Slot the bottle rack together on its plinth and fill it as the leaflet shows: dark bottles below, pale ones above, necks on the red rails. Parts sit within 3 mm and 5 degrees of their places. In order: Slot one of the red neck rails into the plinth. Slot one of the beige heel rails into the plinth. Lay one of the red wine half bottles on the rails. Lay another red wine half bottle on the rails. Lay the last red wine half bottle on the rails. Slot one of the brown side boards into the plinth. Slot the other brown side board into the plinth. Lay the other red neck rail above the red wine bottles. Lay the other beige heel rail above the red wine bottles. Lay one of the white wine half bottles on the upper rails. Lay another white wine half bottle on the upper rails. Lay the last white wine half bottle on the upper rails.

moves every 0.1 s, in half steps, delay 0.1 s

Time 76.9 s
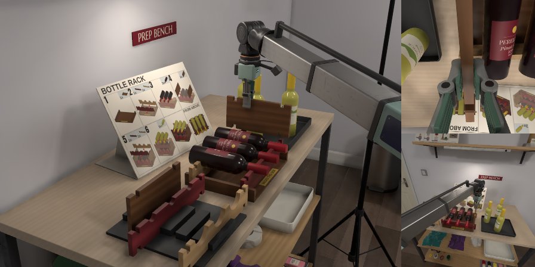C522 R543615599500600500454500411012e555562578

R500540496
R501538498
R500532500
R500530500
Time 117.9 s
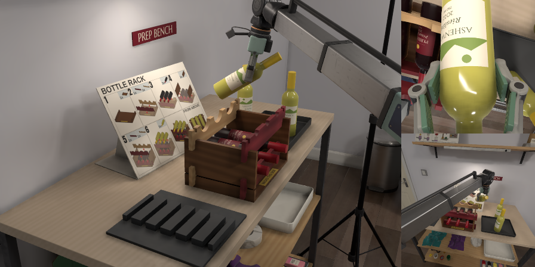C522 R544593607474597506520500598059e570546580

R503494428511522541500
R505496428513522540500
R505500428513522540500
R504506430514522539500
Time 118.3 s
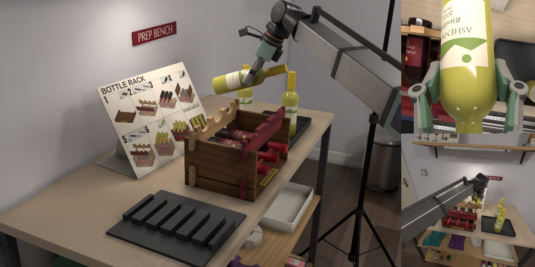C522 R544593594451585519535499594059e581552561

R504514435515520537500
R504528444514516530500
R502544456511512523500
R502550474506508514500
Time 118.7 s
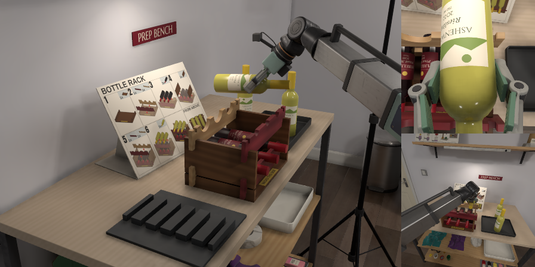C522 R545597584440574530544500590059e589563543

R502544487
R503526495
R501510498
hold
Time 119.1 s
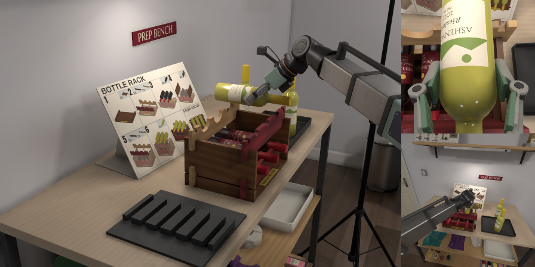C522 R545605582438571533546500589059e590569541

hold
R501510498501500503500
R502524496503500504500
R502536496
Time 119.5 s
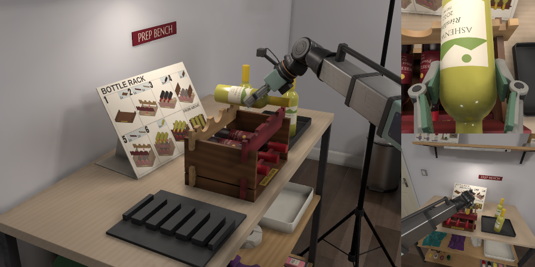C522 R545607582437571533546500589059e590571540

R504536497
R503530499
R501524498501500503500
R501516498
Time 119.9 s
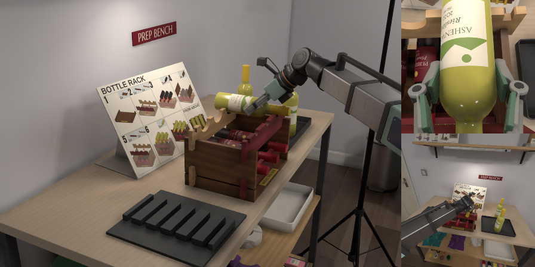C522 R545614582437570533546500589059e590577540

R501508498
hold
hold
R501506498500500500514
hold
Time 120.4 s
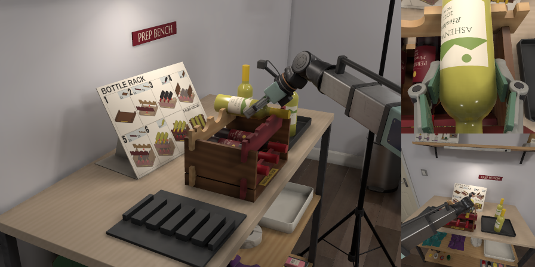C522 R545614582436569533546500589061e591578540

hold
R500502500
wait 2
R500480500
R500458500
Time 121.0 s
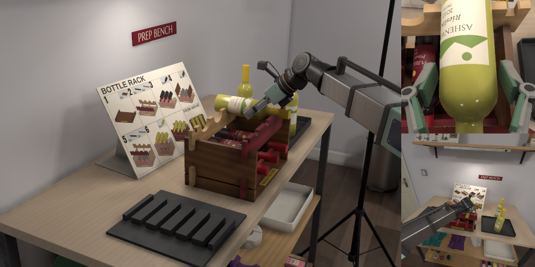C522 R545615582436570533546500589074e591578540

R499428502499500497500
R499410506497496496500
R499412520496486491500
R501426534493476483500
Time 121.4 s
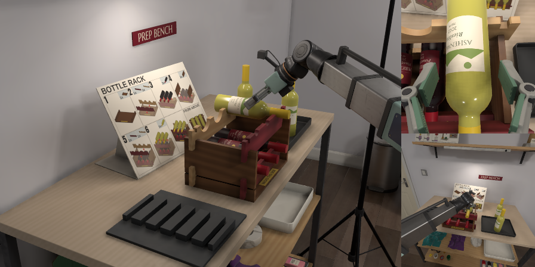C522 R545602582437571532545500589074e590565543

R501448547490470475500
R502468550489468472500
R503480551489466472500
R503488551492466471500
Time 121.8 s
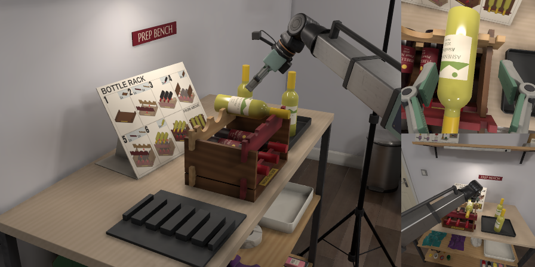C522 R545594590444581517529500596073e585553560

R502490553495464470500
R502492553497464471500
R502492553497466471500
R502492553499466470500
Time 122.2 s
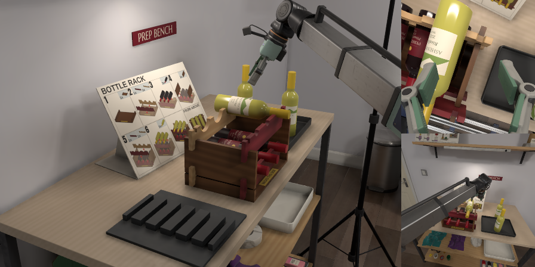C522 R546592600458591502505500600074e578547576

R502494553500466469500
R502494553502466470500
R502494553504466471500
R502494553506466471500
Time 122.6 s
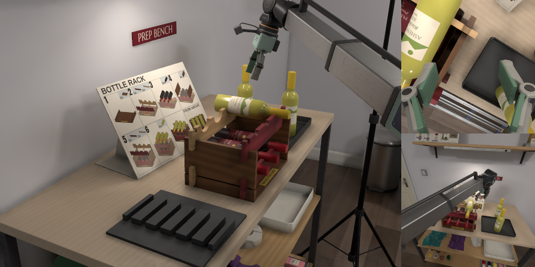C522 R546591608474596497486500599074e569542589

R502494555506466470500
R502494555508466471500
R502494555510466471500
R502492555512466472500
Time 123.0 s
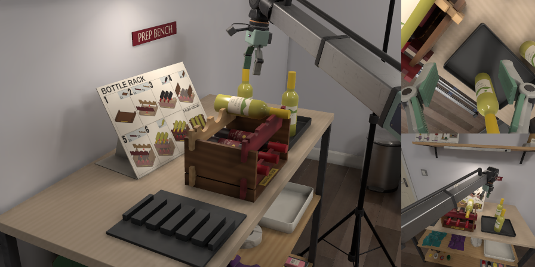C522 R546590618492600497466500594073e560539598

R502492555514466473500
R502492555514466473500
R503492555515466474500
R503492555517466475500
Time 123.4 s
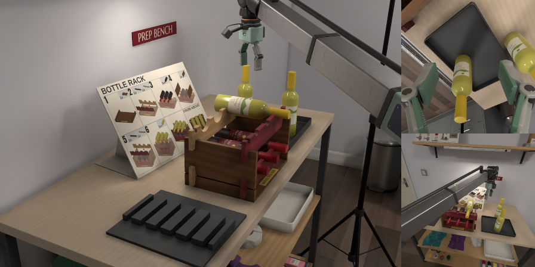C522 R547588627508600505447500585074e552538603

R502494557519466476500
R501494556521466477500
R501494556522464480500
R501492556522464480500
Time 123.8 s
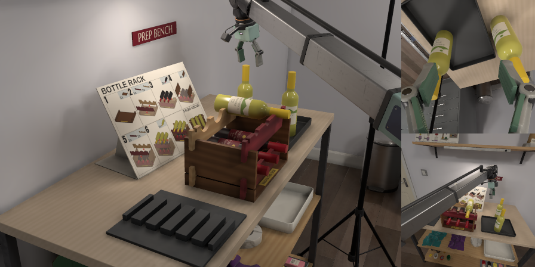C522 R547587638519596519431500572074e546539605

R501492556523466480500
R501492556525466481500
R501494556524466483500
R501494556526466484500
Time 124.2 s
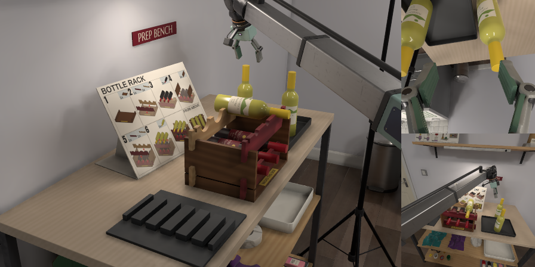C522 R547586647524590537417500556074e544541605

R501496556527466487500
R499498555527466487500
R499502555528466489500
R500510554527468491500
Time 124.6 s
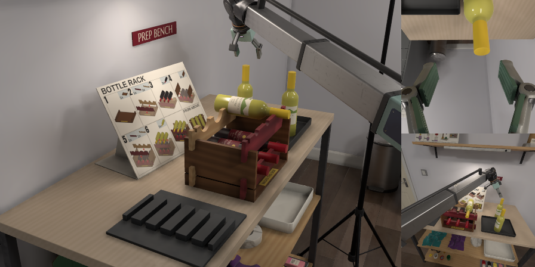C522 R547585657522581555407500537074e546546604

R501526547523472494500
R500540540518478496500
R500548527513486497500
R499544515
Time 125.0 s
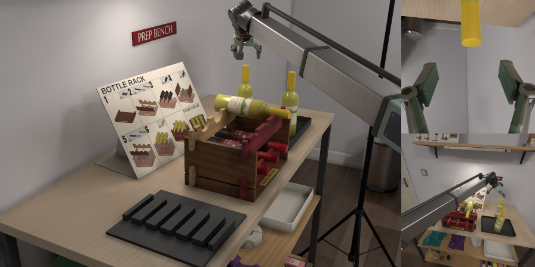C522 R547591666515571569402500521074e549555605

R501530507
hold
R500504500
hold
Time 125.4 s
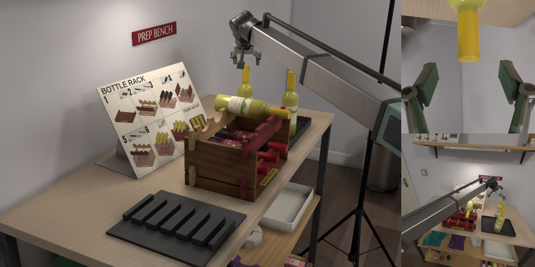C522 R547595667514570570402500520074e550559605

hold
R499522502
R498544504
R498574508
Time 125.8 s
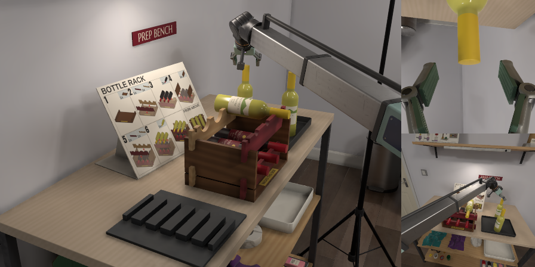C522 R547598667514570570402500520073e550562605

R500592509
R502600510
R502596510
R502584510
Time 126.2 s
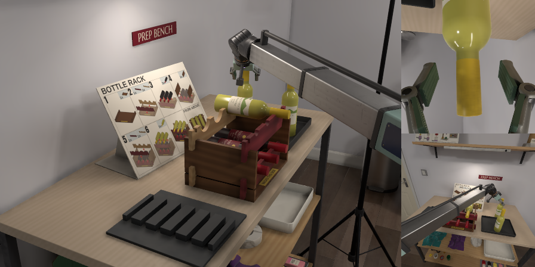C522 R547614669514570570402500520074e550577607

R501570507498500499500
R502552505
R501536503
R502520501
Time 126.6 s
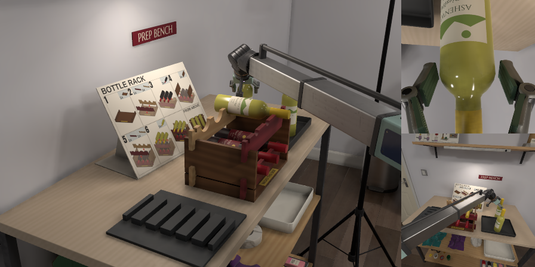C522 R547625670515571569402500520074e550586608

hold
hold
R500500500500500500460
R500500500500500500460
R500500500500500500460
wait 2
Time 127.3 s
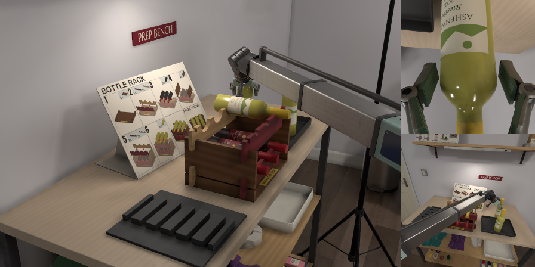C522 R547626670515571569402500520074e550587608

hold
R500500500500500500460
R500500500500500500490
R500500500500500500490
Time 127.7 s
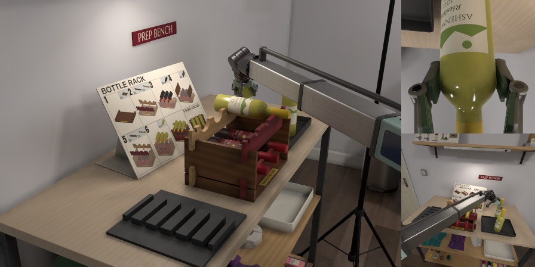C522 R547626670515571569402500520059e550587608

R500500500500500500490
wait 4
R500482500
R500464500
R500432500
R499408493499502502500
R493400474491512504500
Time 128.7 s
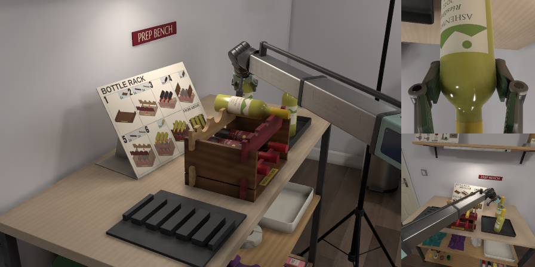C522 R547617670515571569402500520059e550579608

R485406454482522504500
R479424440476530508500
R477444435473532509500
R476460432474534512500
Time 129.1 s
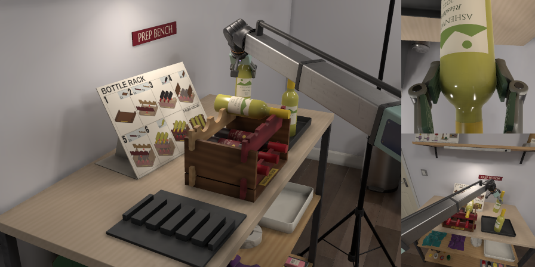C522 R544603660522581554407500537059e544562607

R477468430474536512500
R475470429473536513500
R475472429474536516500
R475472429475536519500
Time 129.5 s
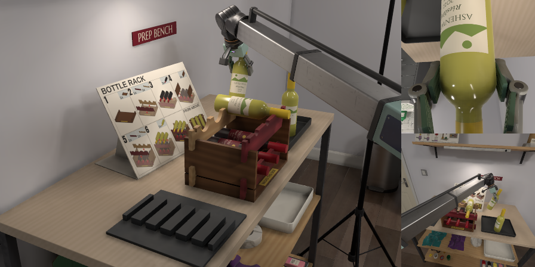C522 R540599649524589538416500554059e538552606

R475474429475536519500
R474472431477534520500
R474474431478534520500
R474474431478534522500
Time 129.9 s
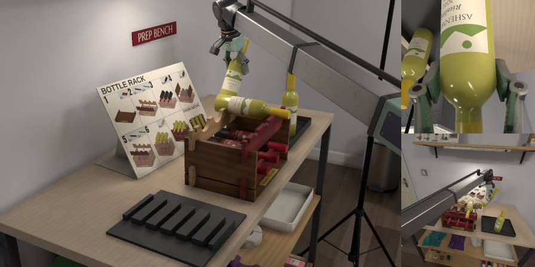C522 R536595637519596520429499571059e537545604

R474474431479536523500
R474472431481536524500
R475474429483536525500
R476474427484534528500
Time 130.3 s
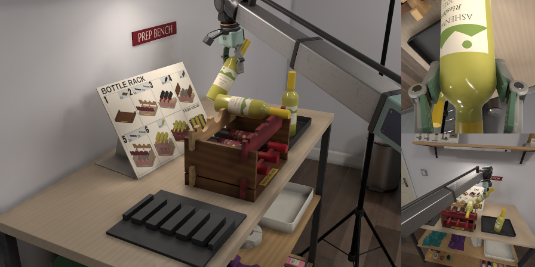C522 R531591625508600506446499584059e538540601

R477476426484534528500
R478476424486534529500
R482480419487534529500
R488484413490534529500
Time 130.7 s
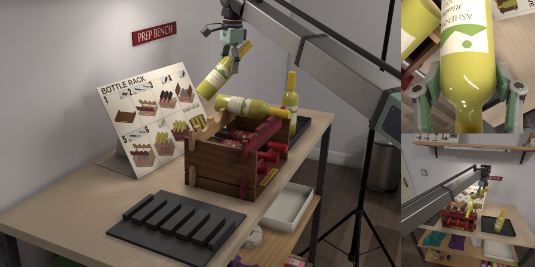C522 R527588612492600497465500594059e544538592

R492490409492534529500
R496496402492534529500
R498500398494534530500
R501502395495534531500
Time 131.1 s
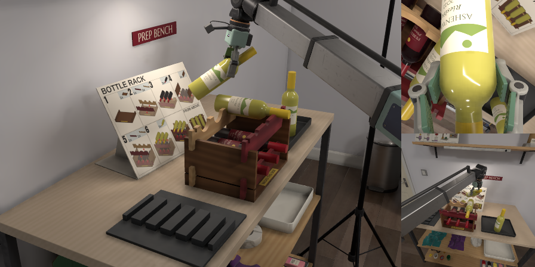C522 R526587595474597497486500599059e553540576

R501504395497536532500
R504504394500536531500
R504504394500534531500
R504506394503534530500
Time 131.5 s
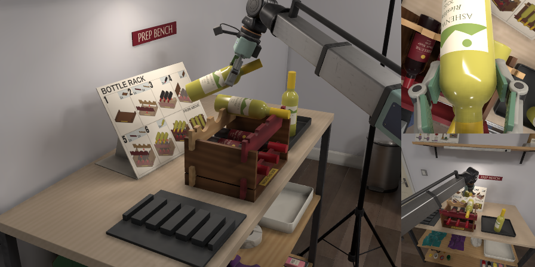C522 R526589577457590504508499600059e563545554

R504508394504534531500
R502510394507534530500
R504512394507534530500
R505518397508534529500
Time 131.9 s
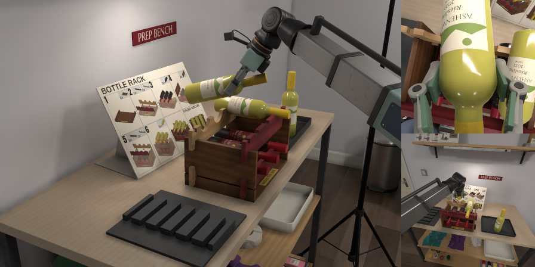C522 R527592556443580520532499595059e571553528

R506526404509532527500
R505540424510524521500
R503550445508516515500
R502552470504510509500
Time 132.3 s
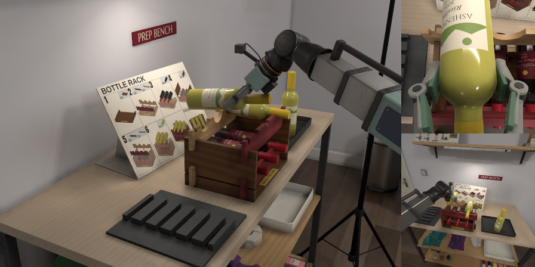C522 R527599544438572532545499589059e576564507

R503546486
R503526495
hold
hold
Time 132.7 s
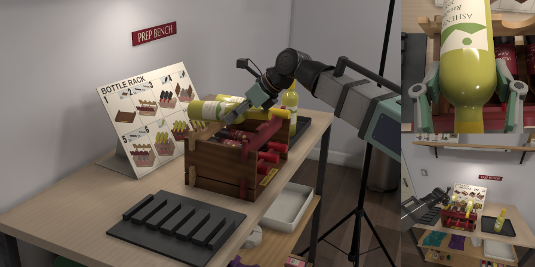C522 R527605543438572533547500588059e577570504

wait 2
R500496500503500504500
R501504498502500505500
R503520499
R505532498502500505500
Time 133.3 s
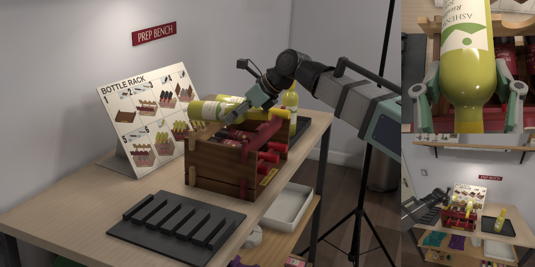C522 R527605543437571533547500588059e577571504

R504538497
R503532499
R501526498
R501518498
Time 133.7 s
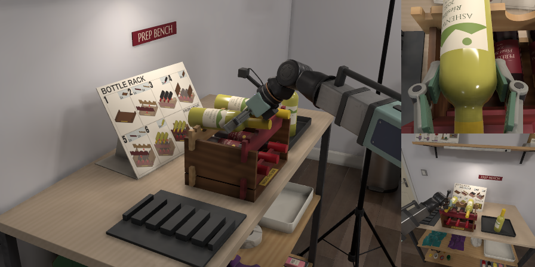C522 R528612543437570533547500589059e578577504

R503512499
R503510499
hold
R500502500
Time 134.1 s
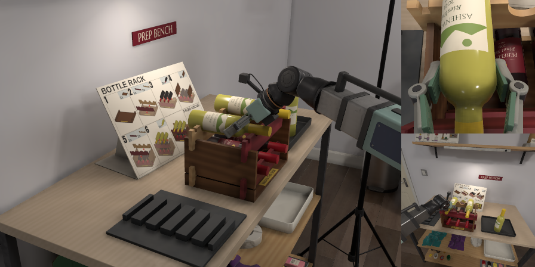C522 R528614543436569534546500589059e579579503

hold
hold
R500502500499500497514
hold
hold
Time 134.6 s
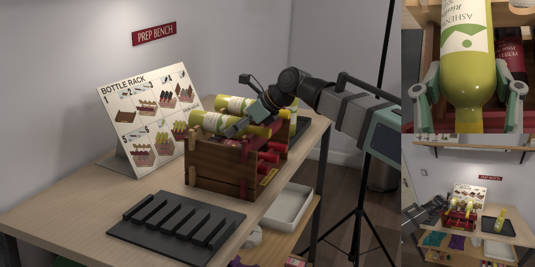C522 R528615543436569533546500589068e579579503

hold
hold
hold
R500480500
R500456500
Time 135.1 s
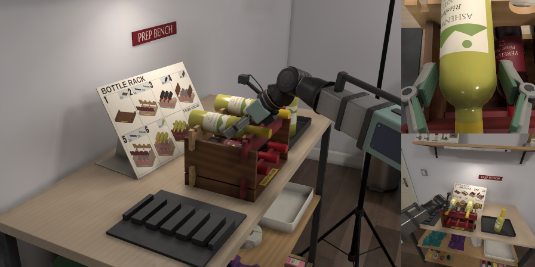C522 R528614543437570533546500589073e578578503

R501426503
R504408509497498496500
R517412529493490487500
R530426551489482477500
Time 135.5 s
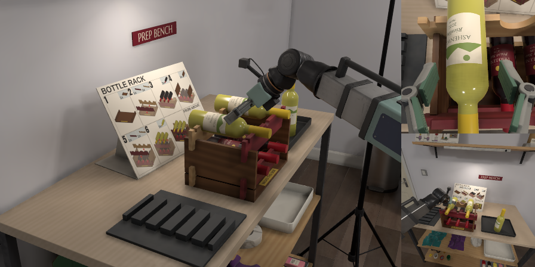C522 R530598545439573530543500590073e578566507

R539450569487476469500
R544468576486474466500
R545482579487474464500
R545490579488474462500
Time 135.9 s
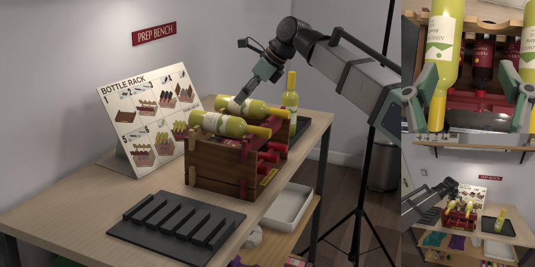C522 R537593559452586515529500596073e577552527

R547492580489474463500
R546492577490474461500
R548492578493474461500
R546494577495474462500
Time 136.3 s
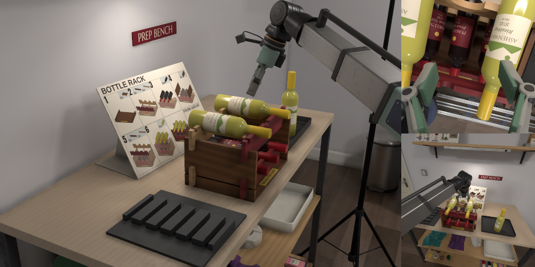C522 R544591571469595505515500599073e573545547

R547494580495474462500
R547494580498474461500
R547494580499474462500
R547494580502474461500
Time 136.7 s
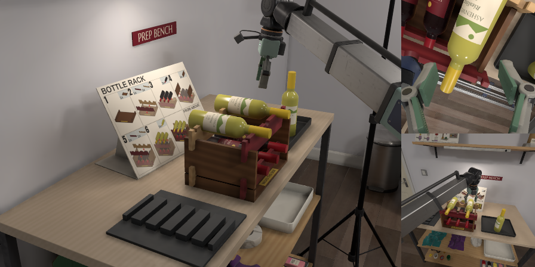C522 R554590586494600500497500600073e568541563

R547494580502474461500
R547492580504474462500
R547492580506474461500
R547492580508474462500
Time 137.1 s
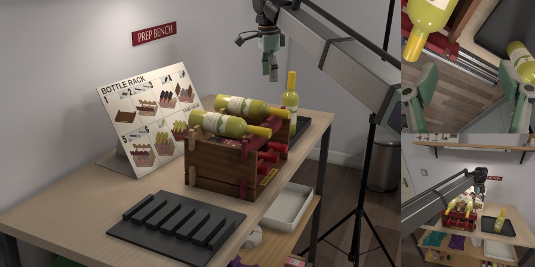C522 R561589599514599502483500599073e563540576

R546492582508474462500
R546492582510474462500
R546492582513474462500
R546494582514474463500
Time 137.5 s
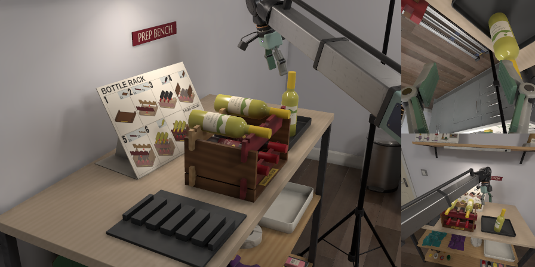C522 R569588613535593512468500595073e560542585

R546496582516474463500
R546496582515474465500
R546502582517476466500
R543510578518476469500
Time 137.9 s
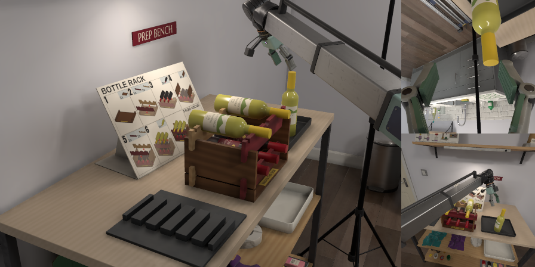C522 R578588629553580529452500588073e559547590

R539526569516480472500
R531538554514484478500
R523546534509490487500
R513546518505494494500
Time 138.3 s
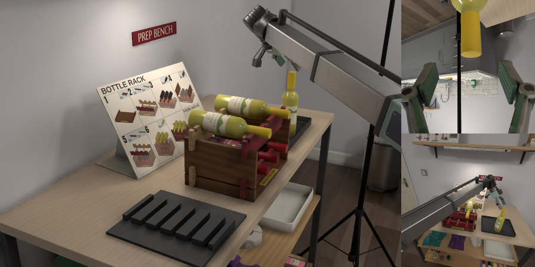C522 R583593638559571538445501583073e560557594

R506530505
hold
hold
hold
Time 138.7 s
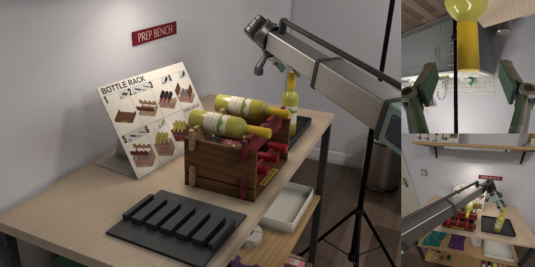C522 R584597639559570540444500583073e561561593

R499522502
R501544503
R503574504499498502500
R505592503
R507600504
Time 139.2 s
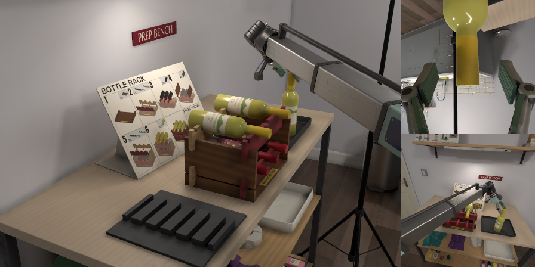C522 R584606639558571540443500582073e562571594

R508596506
R506584505
R507570504
R505550503
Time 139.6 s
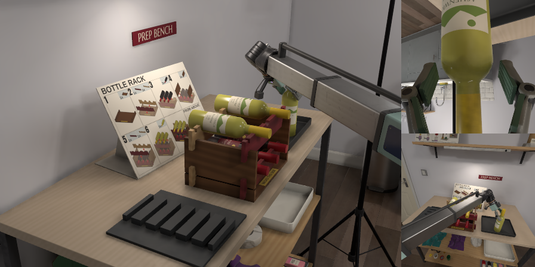C522 R586623640558571540443500582073e563584594

R504536502
hold
R500508500
hold
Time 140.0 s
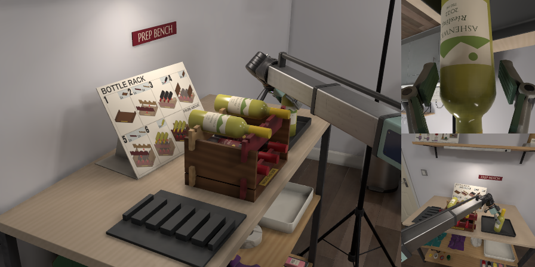C522 R586628640558571540443500582073e563588594

R500500500500500500460
R500500500500500500460
R500500500500500500460
hold
